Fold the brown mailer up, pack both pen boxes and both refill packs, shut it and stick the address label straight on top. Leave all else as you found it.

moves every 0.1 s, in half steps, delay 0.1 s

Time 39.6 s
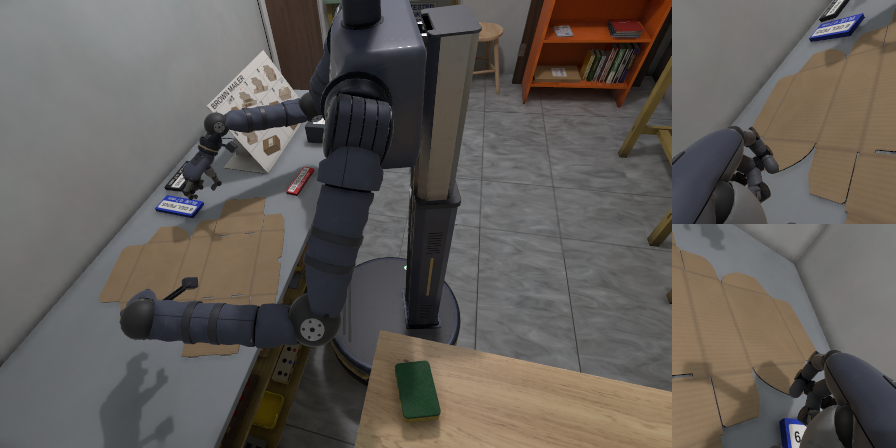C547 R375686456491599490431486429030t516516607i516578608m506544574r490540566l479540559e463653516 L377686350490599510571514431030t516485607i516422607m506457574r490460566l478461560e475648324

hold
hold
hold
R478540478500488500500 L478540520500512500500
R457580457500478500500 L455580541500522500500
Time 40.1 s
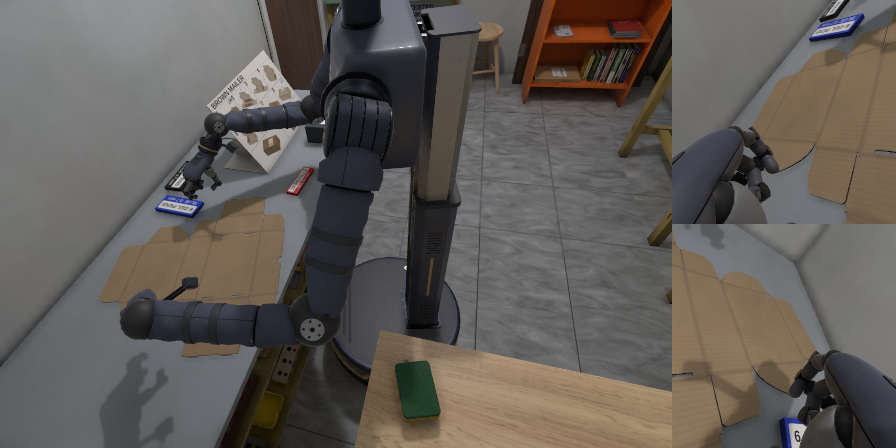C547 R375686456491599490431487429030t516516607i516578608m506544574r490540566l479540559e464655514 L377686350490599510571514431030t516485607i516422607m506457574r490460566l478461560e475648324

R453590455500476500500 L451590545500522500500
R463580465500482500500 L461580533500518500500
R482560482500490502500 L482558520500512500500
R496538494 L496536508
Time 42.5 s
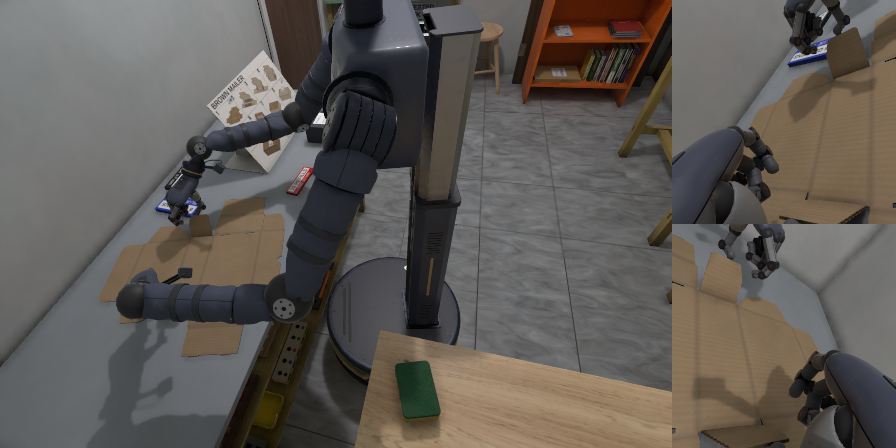C547 R366691435489598485445482418027t517519606i516578608m506544574r490540566l479540559e452651499 L367692371489598515557519420027t517482606i516422607m506457574r490460566l478461560e461650336

R501504446494504500500t502498500 L499506554506496500500t502501500
R499520454492510494500t502497501 L497522546506490496500t500503501
R499536462490516490500t501496501 L495538538508484490500
R497548470490520488500t500494501 L495548532512480486500t498505501
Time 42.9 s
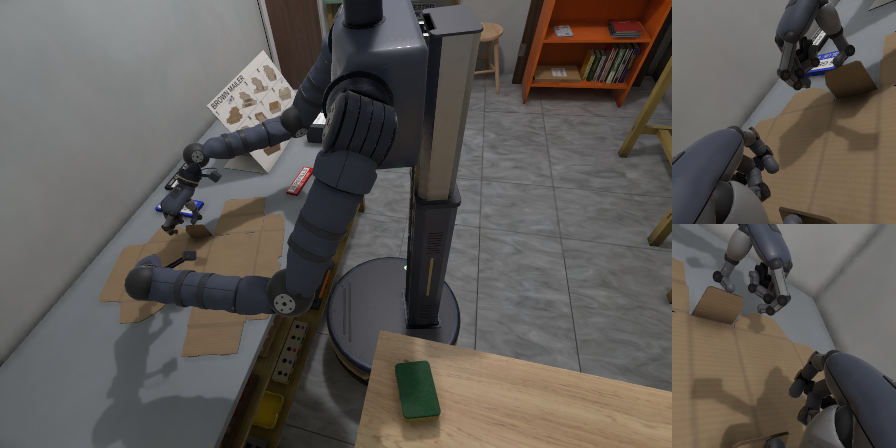C547 R366692424491598481441480422028t519518606i516578608m506544574r490540566l479540559e451652493 L366693381490598518562521424028t519482606i516422607m506457574r490460566l478461560e461652340

R495540472488522488500t499497501 L493538528514478486500
R496536482486522488500t498497500 L498536518514478488500t498502500
R498534488486520488500 L498534512514480490500
R496530494488518490500t498499500 L496530506512482490500
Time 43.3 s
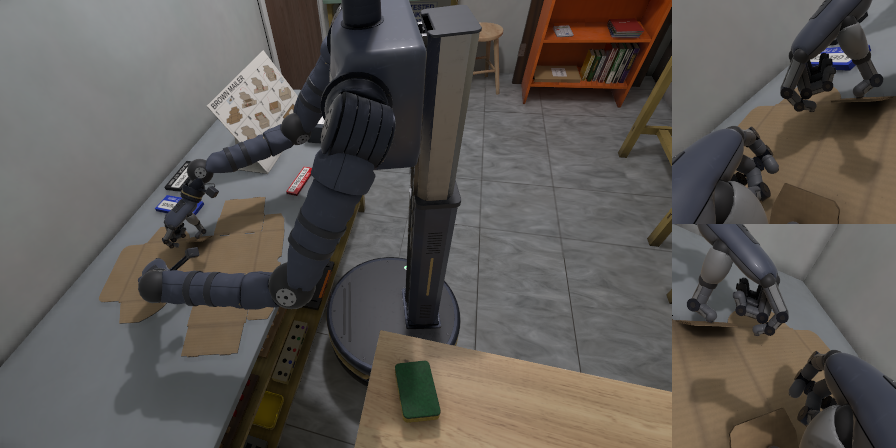C547 R365702419498596472426480436032t517514607i516578608m506544574r490540566l479540559e453653485 L365702387496596529576521439031t516485607i516422607m506457574r490460566l478461560e461655348

R496524496490514492500 L496524504510484492500t499501500
R498514498494508496500t499500499 L498514502
R500500502500502500500 L500500498t499500500
R502468512508492506500t499501499 L502468488492508504500
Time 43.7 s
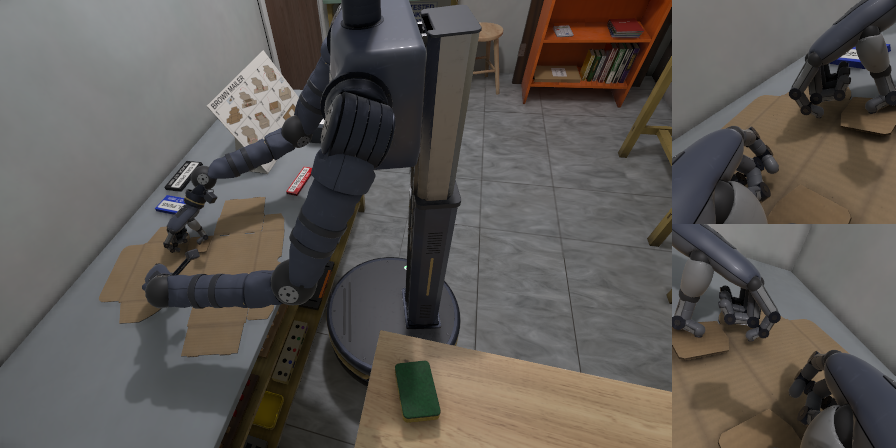C547 R365705418499595468421480442031t516515607i516578608m506544574r490540566l479540559e453654483 L365705388498594533581521445031t516485607i516422607m506457574r490460566l478461560e462656349

R504436524514484508500 L504436476486518508500
R503420530516480510500 L505420470484522510500
R507424534516478510500e481482554 L511424468484522510500
R521446550514480508500t501500500e491484572 L523446450486520508500t501499500
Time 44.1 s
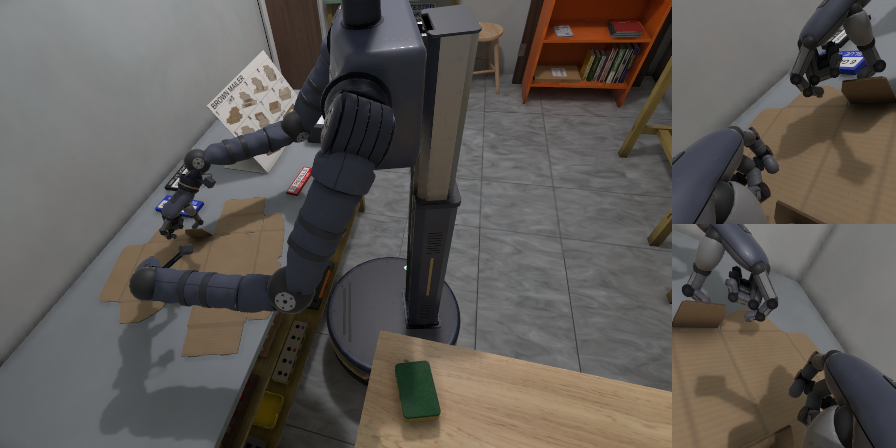C547 R365690424496598478431481430030t515516607i516578608m506544574r490540566l479540559e451652492 L366690381495597522571519432031t515485607i516422607m506457574r490460566l478461560e461652341

R537472571512484506500e514496580 L537472433488516506500
R548496581510486504500 L552494421490512504500
R554508585508488502500 L558508417492510504500
R554514587506490502500 L558516415494510504500
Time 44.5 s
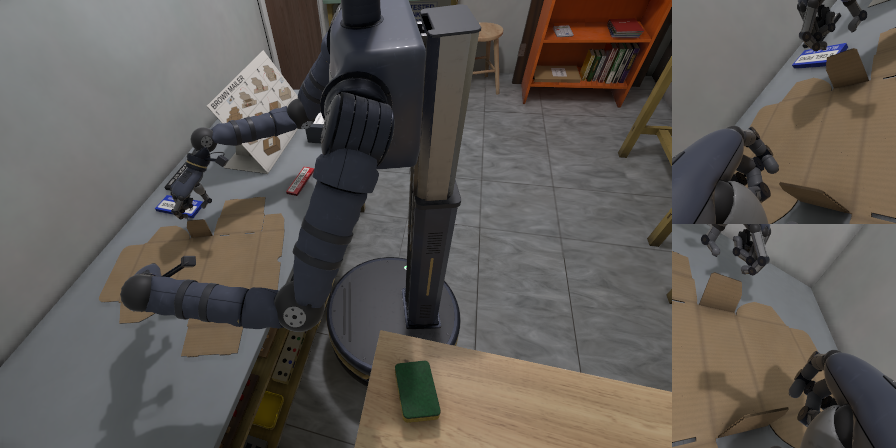C547 R375687441493599486440485422030t516515607i516578608m506544574r490540566l479540559e458653510 L376687365493599514563516424030t516484607i516422607m506457574r490460566l478461560e470650329

R552520587506492502500 L556520417496510504500
R552530583504494502500 L556528421496506502500
R553540579502496502500 L555540425496504500500
R553550575 L555550427
